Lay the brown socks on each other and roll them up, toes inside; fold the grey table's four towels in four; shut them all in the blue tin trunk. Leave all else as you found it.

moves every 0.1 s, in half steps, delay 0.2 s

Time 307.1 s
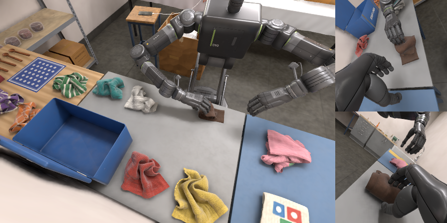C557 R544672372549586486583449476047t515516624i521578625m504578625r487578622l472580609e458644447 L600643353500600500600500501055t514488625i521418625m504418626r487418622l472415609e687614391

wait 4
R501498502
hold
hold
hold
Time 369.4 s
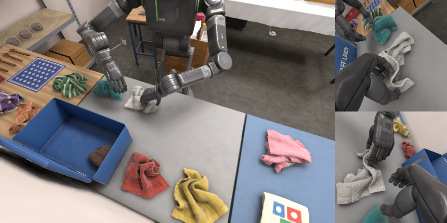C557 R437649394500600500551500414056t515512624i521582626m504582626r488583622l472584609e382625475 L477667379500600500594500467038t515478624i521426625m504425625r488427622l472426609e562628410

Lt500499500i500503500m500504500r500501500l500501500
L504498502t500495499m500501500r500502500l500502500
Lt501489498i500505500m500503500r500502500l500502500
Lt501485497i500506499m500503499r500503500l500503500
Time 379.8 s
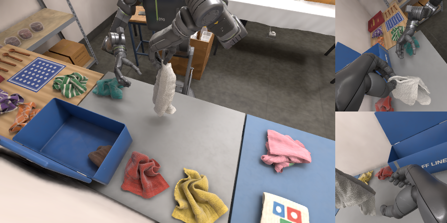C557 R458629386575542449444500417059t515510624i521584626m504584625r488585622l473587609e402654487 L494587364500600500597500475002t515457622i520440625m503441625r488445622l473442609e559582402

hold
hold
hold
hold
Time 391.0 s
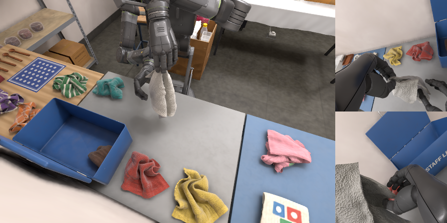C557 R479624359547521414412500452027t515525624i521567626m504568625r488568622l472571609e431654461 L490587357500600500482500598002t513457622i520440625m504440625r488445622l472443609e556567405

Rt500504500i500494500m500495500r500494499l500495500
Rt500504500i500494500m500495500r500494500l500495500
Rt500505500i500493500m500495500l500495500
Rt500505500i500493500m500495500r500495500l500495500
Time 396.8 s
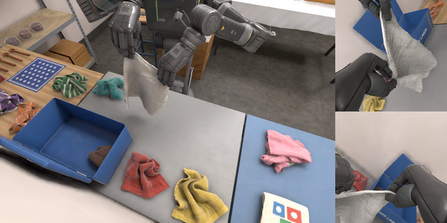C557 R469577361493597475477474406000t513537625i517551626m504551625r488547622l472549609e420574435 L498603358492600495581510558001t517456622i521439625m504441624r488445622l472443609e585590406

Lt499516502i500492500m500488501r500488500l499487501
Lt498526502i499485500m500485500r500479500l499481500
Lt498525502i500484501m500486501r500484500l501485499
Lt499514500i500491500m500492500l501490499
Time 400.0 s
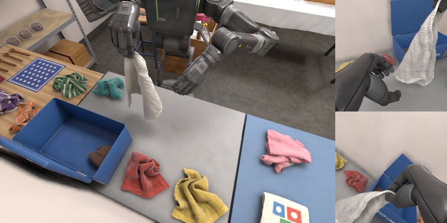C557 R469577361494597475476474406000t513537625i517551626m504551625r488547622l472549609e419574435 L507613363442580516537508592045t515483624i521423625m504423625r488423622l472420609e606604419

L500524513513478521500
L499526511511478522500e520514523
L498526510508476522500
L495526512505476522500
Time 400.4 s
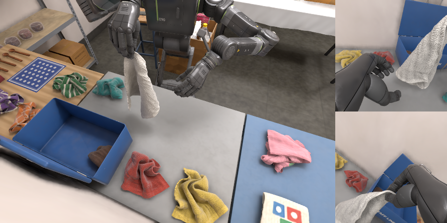C557 R469577361494597475476474406000t513537625i517551626m504551625r488547622l472549609e419574435 L507618365429569513521503598045t515483624i521423625m504423625r488423622l472420609e611608424

L492526512503476521500
L489526512501476523500
L489526512498476523500
L489526512498474523500
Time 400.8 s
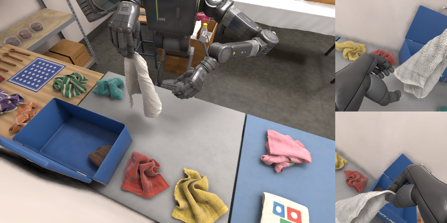C557 R469577361494597475476474406000t513537625i517551626m504551625r488547622l472549609e419574435 L506623367418557503505501600045t515483624i521423625m504423625r488423622l472420609e614612429

L491524511500474521500
L491522511499478520500
L492516509499482517500
L494512505499486511500
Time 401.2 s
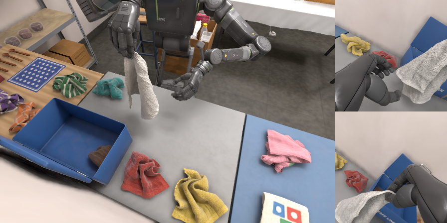C557 R469577361494597475476474406000t513537625i517551626m504551625r488547622l472549609e419574435 L504629368410542486485501599045t515483624i521423625m504423625r488423622l472420609e612627434

L495506504499490508500
hold
hold
hold
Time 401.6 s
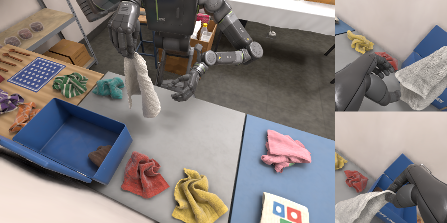C557 R469577361494597475476474406000t513537625i517551626m504551625r488547622l472549609e419574435 L503631369409535478477500597045t515483624i521423625m504423625r488423622l472420609e609633437

hold
hold
L495498504
hold
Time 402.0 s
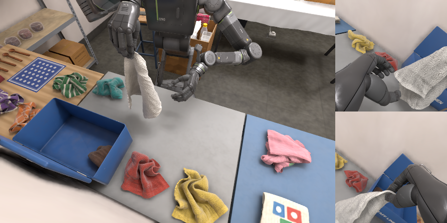C557 R469577361493597475476474406000t513537625i517551626m504551625r488547622l472549609e419574435 L503631369409534477476500597045t515483624i521423625m504423625r488423622l472420609e609634437

L495498504
L497498503
hold
hold
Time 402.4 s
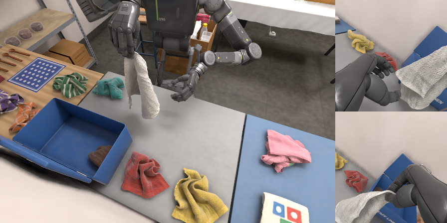C557 R469577361493597475476474406000t513537625i517551626m504551625r488547622l472549609e419574435 L502631369409534478476500597045t515483624i521423625m504423625r488423622l472420609e609634437

hold
hold
hold
hold
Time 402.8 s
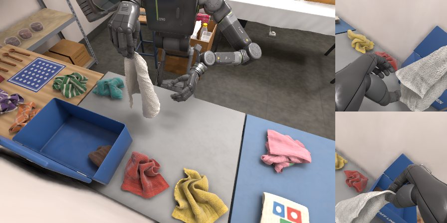C557 R469577361493597475476474406000t513537625i517551626m504551625r488547622l472549609e419574435 L502631369409534478476500597045t515483624i521423625m504423625r488423622l472420609e609634437

hold
hold
hold
hold
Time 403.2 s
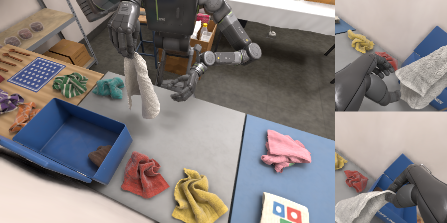C557 R469577361493597475476474406000t513537625i517551626m504551625r488547622l472549609e419574435 L502631369409534478476500597045t515483624i521423625m504423625r488423622l472420609e609634437

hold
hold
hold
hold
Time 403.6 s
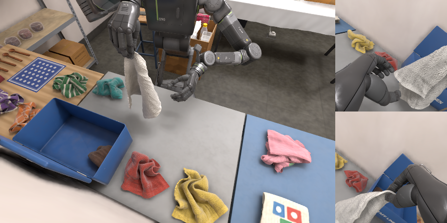C557 R469577361493597475476474406000t513537625i517551626m504551625r488547622l472549609e419574435 L502631369409534478476500597045t515483624i521423625m504423625r488423622l472420609e609634437

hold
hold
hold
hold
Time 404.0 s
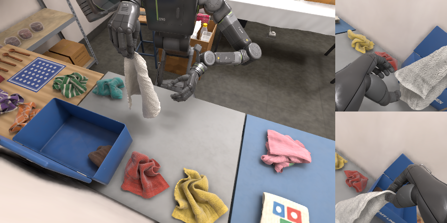C557 R469577361493597475476474406000t513537625i517551626m504551625r488547622l472549609e419574435 L502631369409534478476500597045t515483624i521423625m504423625r488423622l472420609e609634437

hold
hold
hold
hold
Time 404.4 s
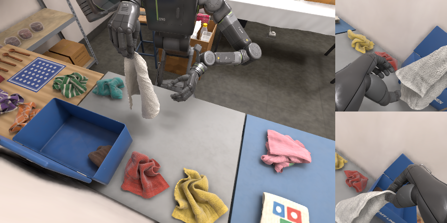C557 R469577361493597475476474406000t513537625i517551626m504551625r488547622l472549609e419574435 L502631369409534478476500597045t515483624i521423625m504423625r488423622l472420609e609634437

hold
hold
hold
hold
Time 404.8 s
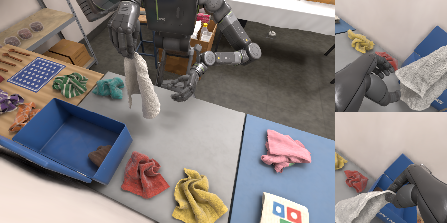C557 R469577361493597475476474406000t513537625i517551626m504551625r488547622l472549609e419574435 L502631369409534478476500597045t515483624i521423625m504423625r488423622l472420609e609634437

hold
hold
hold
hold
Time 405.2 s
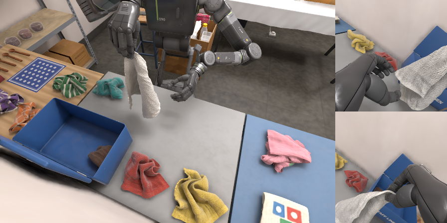C557 R469577361493597475476474406000t513537625i517551626m504551625r488547622l472549609e419574435 L502631369409534478476500597045t515483624i521423625m504423625r488423622l472420609e609634437

R500498503500502500500 L498496504500498500500
R500498503499504498500 L497496505500496500500
R500498503499508498500 L492496507498492501500
R500498503500512497500 L491496508498488501500e483518499
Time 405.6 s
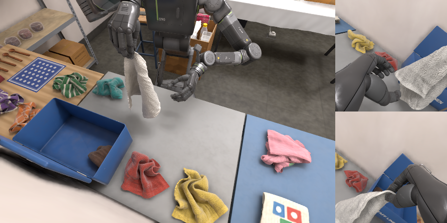C557 R469577361493597475476474406000t513537625i517551626m504551625r488547622l472549609e419574435 L502631369409534477476500597045t515483624i521423625m504423625r488423622l472420609e609634437

R500498503500518497500e514484498 L489496509498484501500
R498496501499520496500e513474500 L488494510498482501500
R500496503499524496500e512470505 L485496513498478501500
R503498503499526496500e520464504 L483492514497474503500
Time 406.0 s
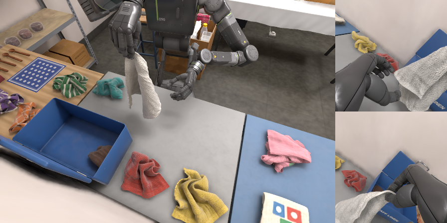C557 R469577361493597476468475409000t513537625i517551626m504551625r488547622l472549609e421572434 L501631370411533470468500595045t515483624i521423625m504423625r488423622l472420609e605638437

R503498503499528496500e524466503 L485494516497472503500
R501498502499528496500e527466503 L483494514497474503500
R501498502498528494500e528468502 L483494514497474503500
R500498503499528493500e527470503 L483494514498472504500
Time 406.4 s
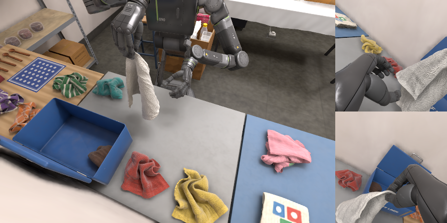C557 R470577360492597476450475417000t513537625i517551626m504551625r488547622l472549609e426564435 L498630372418531453451501587045t515483624i521423625m504423625r488423622l472420609e592649437

R500498503500528494500 L483494514498474504500
R501498502499528496500e534482500 L482494513498474501500
R501500502499528496500e535480501 L482496513498474501500
R501498502498528494500e535474504 L482492513497472503500
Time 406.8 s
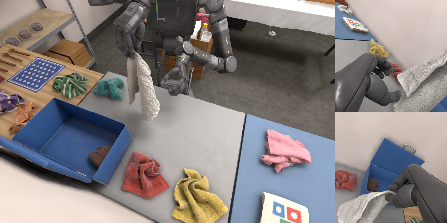C557 R470577360491597478433477429000t513537625i517551626m504551625r488547622l472549609e432559435 L496629373427528438435501576045t515483624i521423625m504423625r488423622l472420609e579655438

R503496503499528493500e538476504 L482492513497472503500
R503496503500526494500e539476506 L482494513497474503500
R501498502499524496500e538480504 L485494513497476503500
R501498502499522496500 L486494512497478503500
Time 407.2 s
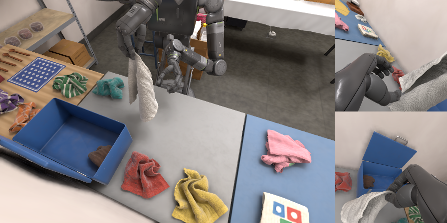C557 R471577360491597478421479442000t513537625i517551626m504551625r488547622l472549609e438556436 L493628375438527426423501564045t515483624i521423625m504423625r488423622l472420609e568658438

R501498502500518497500 L489494509498482501500
R500498503500516497500 L490496506498486501500
R501498502499512498500 L492496507500490503500
L494498505
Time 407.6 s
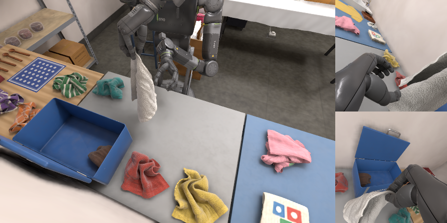C557 R471577360490598480412482456000t512537625i517551626m504551625r488547622l472549609e446554437 L491627376451524416414501551045t515483624i521423625m504423625r488423622l472420609e555660438

R500498503500502500500 L497496503500498500500
hold
R500498503 L500498503
hold
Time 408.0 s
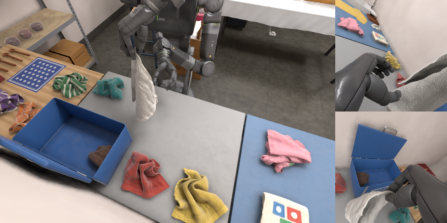C557 R471578360490598480410483460000t512537625i517551626m504551625r488547622l472549609e447554436 L490627377454524415412500548045t515483624i521423625m504423625r488423622l472420609e553660439

hold
hold
hold
L501498502
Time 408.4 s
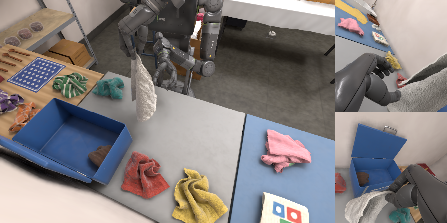C557 R471578360490598481410483460000t512537625i517551626m504551625r488547622l472549609e447554436 L490627377454524415412500547045t515483624i521423625m504423625r488423622l472420609e553660439

hold
hold
hold
hold
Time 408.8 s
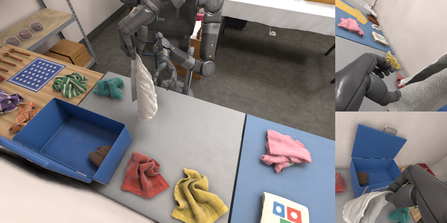C557 R471578360490598481410483460000t512537625i517551626m504551625r488547622l472549609e447554436 L490627377454524415412500548045t515483624i521423625m504423625r488423622l472420609e553660439

hold
hold
hold
hold
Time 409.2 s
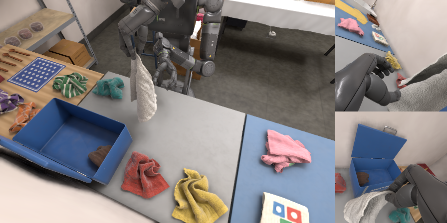C557 R471578360490598481410483460000t512537625i517551626m504551625r488547622l472549609e447554436 L490627377454524415412500548045t515483624i521423625m504423625r488423622l472420609e553660439

L499498498t500497500i500502500m500502500r500503500l500503500
L496498495500498500500t500495500i500504500m500505500r500505500l500505500
L495498491t500495500i500504500r500505500l500505500
L494498487500496500500t500496500i500504500m500504500r500504500l500504500
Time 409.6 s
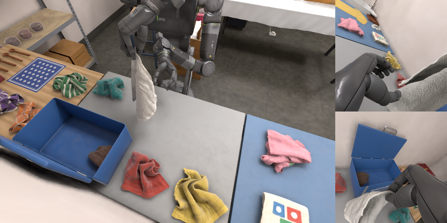C557 R471578360490598481410483460000t512537625i517551626m504551625r488547622l472549609e447554436 L490627376454524415412500548044t515482624i521423625m504423625r488423622l472421609e553660439

L493500482500496500500t500499500i500500501m499500500r500502500e492492488
L491500481500496500500t500493499i500503500m500502500
L490500479500496500500t500499500i500501500m500500501
L490500479500496500500t500493499i500505499m500503500
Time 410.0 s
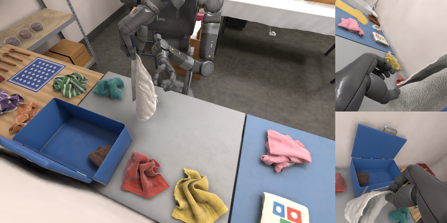C557 R471578360490598481410483460000t512537625i517551626m504551625r488547622l472549609e447554436 L489627373456524413411500545035t515477624i521427626m504428625r488429622l472427609e551658437

L491500481500496500500t500503501i500501500m500501500
L491500481500496500500t500502500i500501500m500501499r500501500l500501500
L491500481
L491502481500498500500
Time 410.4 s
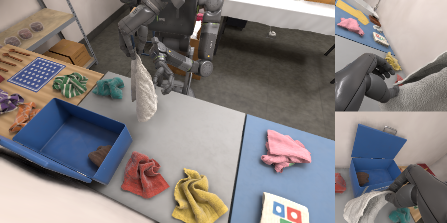C557 R471578360490598481410483460000t512537625i517551626m504551625r488547622l472549609e447554436 L487628368459524412409500543029t515474624i521430625m504430625r488429622l472427609e548657435

L491502481
L490502479
L489502481e495490488
L490504482
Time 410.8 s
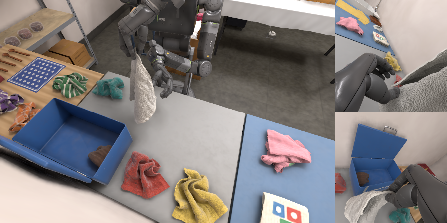C557 R471578360490598481410483460000t512537625i517551626m504551625r488547622l472549609e447554436 L486629364460525412409500541030t515476624i521430625m504430625r488430622l472428609e547656435

L491504484
L493504485
L492500488
L496498493
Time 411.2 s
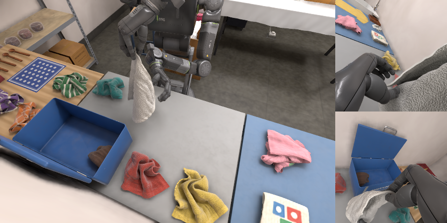C557 R471578360490598481410483460000t512537625i517551626m504551625r488547622l472549609e447554436 L484630360460524412409500541030t515476624i521430625m504430625r488430622l472428609e546655433

L499498498
hold
hold
hold
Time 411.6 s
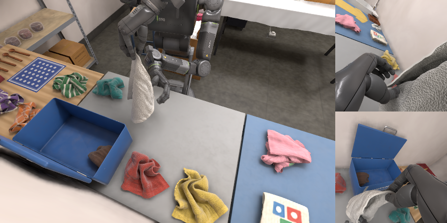C557 R471578360490598481410483460000t512537625i517551626m504551625r488547622l472549609e447554436 L483630358460525412409500541030t515476624i521430625m504430625r488430622l472428609e545654432

hold
hold
hold
hold
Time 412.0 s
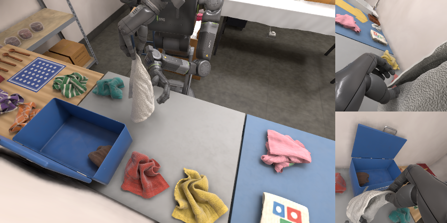C557 R471578360490598481410483460000t512537625i517551626m504551625r488547622l472549609e447554436 L483630358460525412409500541030t515476624i521430625m504430625r488430622l472428609e545654433

hold
hold
hold
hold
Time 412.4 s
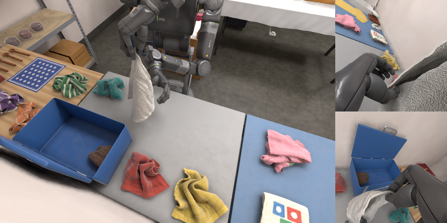C557 R471578360490598481410483460000t512537625i517551626m504551625r488547622l472549609e447554436 L483630358460525412409500541030t515476624i521430625m504430625r488430622l472428609e545654433

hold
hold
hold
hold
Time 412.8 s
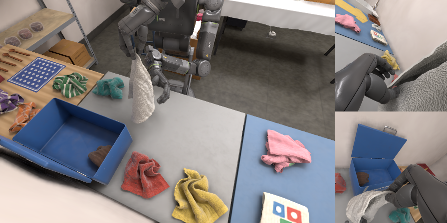C557 R471578360490598481410483460000t512537625i517551626m504551625r488547622l472549609e447554436 L483630358460525412409500541030t515476624i521430625m504430625r488430622l472428609e545654433

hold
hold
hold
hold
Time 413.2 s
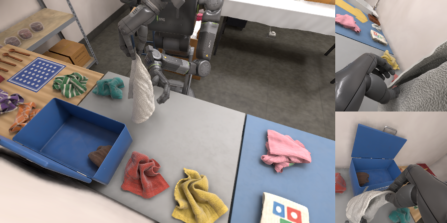C557 R471578360490598481410483460000t512537625i517551626m504551625r488547622l472549609e447554436 L483630358460525412409500541030t515476624i521430625m504430625r488430622l472428609e545654433

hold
L497498500t500496500i500504500m500504500r500505500l500505500
L495500497
L492500497i500504500r500505500l501505500
L492500497t500497500i500504500m500504500r500505500l501505500
Li500504500r500505500l500505500
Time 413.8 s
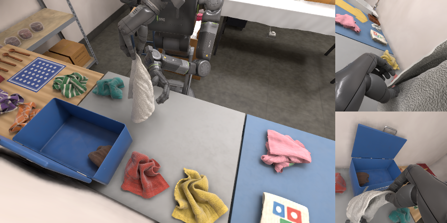C557 R471578360490598481410483460000t512537625i517551626m504551625r488547622l472549609e447554436 L483631358460525412409500541025t515473624i521433625m504433625r488434622l472432609e544654432

Lt500497500i500505500m500504500r500505500l500505500
Lt500497500i500505500m500504500r500506500l500505500
Lt500497500i500505500r500506500l500505500
Lt499497500i500505500m500504500r500506500l500505500
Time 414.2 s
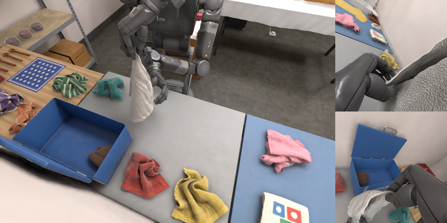C557 R471578360490598481410483460000t512537625i517551626m504551625r488547622l472549609e447554436 L482631357460525412409500541017t515470624i521438625m504437625r488440622l472438609e544654432

Lt499497500i500505500m500504500r500506500l500505500
Lt500496501i500505500m500504501r500506500l500505500
Li500505500m500504501r500506500l500505500
Lt500495500i500506499m500505500l500505500
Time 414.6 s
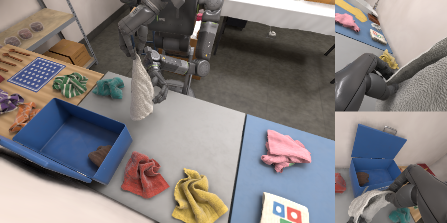C557 R471578360490598481410483460000t512537625i517551626m504551625r488547622l472549609e447554436 L482631357460525412409500541008t515466624i521445626m504442625r488448622l472444609e544654432

Lt500493499i500506498m500506499
Lt500492499m500506499
Lt500497499i499502499m500507499
Lt500491497i499505498m500503498
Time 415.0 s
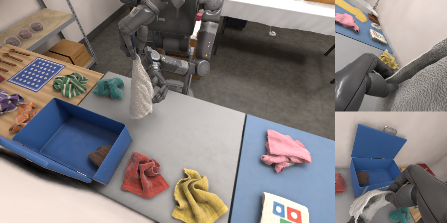C557 R471578360490598481410483460000t512537625i517551626m504551625r488547622l472549609e447554436 L482631357460525412409500541002t515464625i522448626m504447626r488453622l472450609e544654432

L501496502499500498500t501482494i499510497m501505497
R501498504500498500500 L504496502500504497500t502474490i499514495m501506496
R500500506500496500500 L511494501503508495500t503473489i498515494m501507496
R501502507500492503500 L517494501506512492500
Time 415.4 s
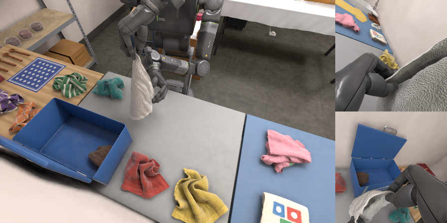C557 R471578360490598481410483460000t512537625i517551626m504551625r488547622l472549609e447554436 L482631357460525412409500542001t515464625i522448626m504449626r488453622l472451609e544654432

R501504507500490503500 L523494499509518489500
R502504509501488502500 L527494498510524487500e556494486
R501504510501486502500 L531490497511526485500
R502506509501484504500 L531488497513526484500
